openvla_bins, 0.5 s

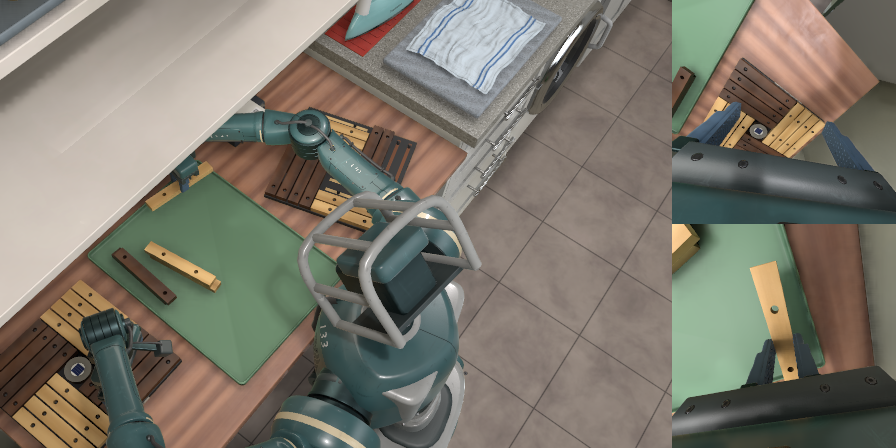R -367 -98 1759, -7 50 86, -68 -66 33, 25. L -383 278 1371, -6 51 86, -19 83 -52, 110. Base. Camera 2399, 6 -51 -86

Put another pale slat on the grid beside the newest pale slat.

203 86 151 124 156 176 0 128 128 128 128 128 128 255 128 128 128
